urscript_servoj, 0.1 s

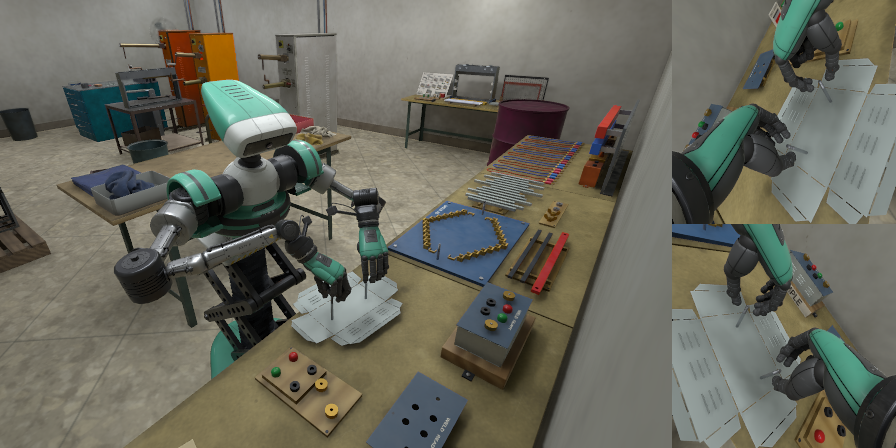R joints 92 54 -76 124 64 -70 43, 497 -87 88, 1 0 -100, 88 47 1, 22, tips 15 29 124, 23 65 125, 6 66 125, -10 40 66, -21 39 60. L joints 63 33 -43 115 54 -87 17, 511 43 88, 1 1 -100, -74 67 0, 23, tips 15 -29 124, 21 -66 125, 4 -66 125, -12 -66 122, -28 -68 109. Torso joints 174. Base. Camera 1019 -651 721, -59 65 -48, 75 66 -1
servoj([1.6106, 0.9486, -1.3251, 2.1557, 1.1115, -1.2146, 0.7481]) # right
rq_move(197) # right
set_thumb([0.015, 0.029, 0.124]) # right
set_index([0.023, 0.065, 0.125]) # right
set_middle([0.006, 0.066, 0.125]) # right
set_ring([-0.010, 0.040, 0.066]) # right
set_little([-0.021, 0.039, 0.060]) # right
servoj([1.1052, 0.5674, -0.7499, 2.0079, 0.9452, -1.5157, 0.2894]) # left
rq_move(195) # left
set_thumb([0.015, -0.029, 0.124]) # left
set_index([0.021, -0.066, 0.125]) # left
set_middle([0.004, -0.066, 0.125]) # left
set_ring([-0.012, -0.066, 0.122]) # left
set_little([-0.028, -0.068, 0.109]) # left
set_torso([0.174])
set_base([0.000, 0.000, 0.0000])

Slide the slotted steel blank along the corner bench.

servoj([1.5836, 0.9532, -1.3433, 2.1592, 1.0743, -1.1897, 0.7573]) # right
rq_move(210) # right
set_thumb([0.015, 0.034, 0.123]) # right
set_index([0.023, 0.064, 0.124]) # right
set_middle([0.006, 0.063, 0.124]) # right
set_ring([-0.010, 0.040, 0.065]) # right
set_little([-0.021, 0.039, 0.059]) # right
servoj([1.0770, 0.5766, -0.7605, 2.0111, 0.9267, -1.4882, 0.2841]) # left
rq_move(197) # left
set_thumb([0.015, -0.030, 0.124]) # left
set_middle([0.004, -0.065, 0.125]) # left
set_ring([-0.012, -0.065, 0.122]) # left
set_little([-0.027, -0.067, 0.109]) # left
set_base([0.000, 0.000, 0.0001])
